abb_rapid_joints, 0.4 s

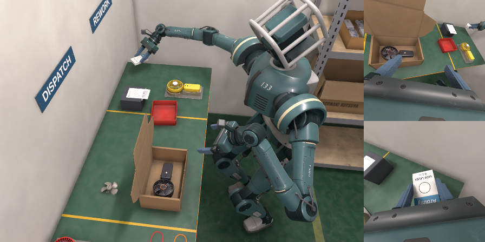R joints 43 73 -38 41 -54 60 -71, 513 -668 96, 75 24 -62, 31 -95 0, 55. L joints 35 55 -9 140 -99 79 20, 390 159 257, 52 -61 -60, -70 -71 12, 110. Torso joints 327. Base. Camera 687 843 1120, -19 -67 -72, -96 28 0
T_ROB_R: MoveAbsJ [43.1,73.0,-38.3,41.1,-54.4,59.5,-71.1], vmax, fine, tool0;
T_ROB_R: g_MoveTo 54.8;
T_ROB_L: MoveAbsJ [34.6,55.1,-8.9,139.9,-98.8,79.3,20.2], vmax, fine, tool0;
T_ROB_L: g_MoveTo 110.0;
Set_torso [326.8];
Set_base [0.0,0.0,0.0];

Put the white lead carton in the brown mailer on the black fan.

T_ROB_R: MoveAbsJ [46.0,75.3,-38.6,43.7,-56.5,61.3,-67.3], vmax, fine, tool0;
T_ROB_R: g_MoveTo 52.2;
Set_base [-0.1,0.3,0.0];
